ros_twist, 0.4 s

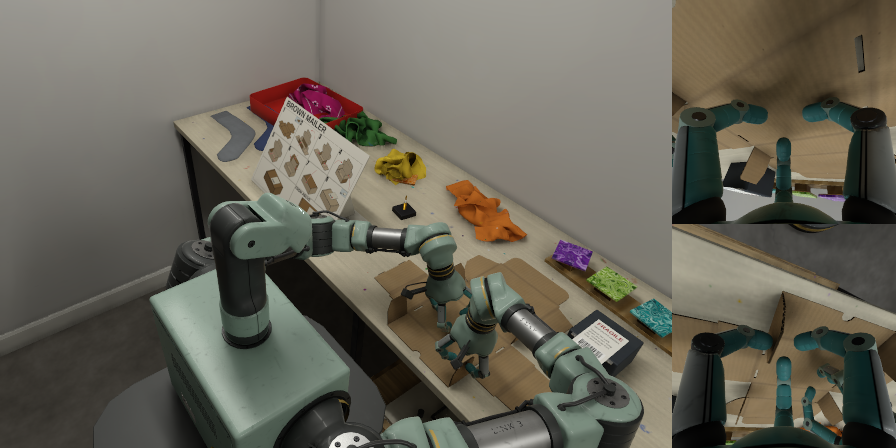R 503 -70 51, 5 11 -99, 19 97 12, 26, tips 0 -23 133, 18 10 133, -17 10 133. L 591 39 22, 18 -27 -95, 4 96 -26, 42, tips 0 31 135, 24 -14 133, -24 -14 133. Base. Camera -149 -433 984, 48 61 -63, 80 -60 3

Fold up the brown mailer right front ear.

right_twist: {linear: {x: -0.009, y: -0.019, z: -0.001}, angular: {x: -0.09, y: 0.00, z: 0.02}}
right_gripper: {position: 0.012}
right_thumb: {thumb_x: 0.000, thumb_y: 0.013, thumb_z: 0.000}
right_index: {index_x: -0.015, index_y: -0.008, index_z: 0.000}
right_middle: {middle_x: 0.014, middle_y: -0.008, middle_z: 0.000}
left_twist: {linear: {x: 0.060, y: -0.015, z: -0.056}, angular: {x: 0.14, y: -0.16, z: 0.03}}
left_gripper: {position: 0.041}
left_thumb: {thumb_x: 0.000, thumb_y: -0.002, thumb_z: -0.002}
left_index: {index_x: 0.000, index_y: 0.000, index_z: 0.000}
left_middle: {middle_x: 0.000, middle_y: 0.000, middle_z: 0.000}
cmd_vel: {linear: {x: 0.000, y: 0.000}, angular: {z: 0.000}}
